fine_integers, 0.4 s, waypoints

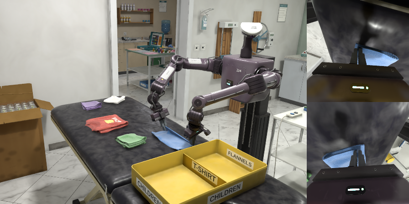R 551 -153 866, -24 33 -91, -97 -4 24, 3. L 522 92 866, -20 -32 -93, 96 12 -25, 3. Base. Camera 1455 1221 1576, -48 -82 -31, -86 50 2
55095,-15309,86555,-21292,21359,6360,295,52209,9151,86584,19645,23089,-5829,261,0,0,0

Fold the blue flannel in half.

55104,-15330,86567,-21289,21363,6400,1950,52227,9145,86529,19679,23098,-5792,2406,-5,-1,-1
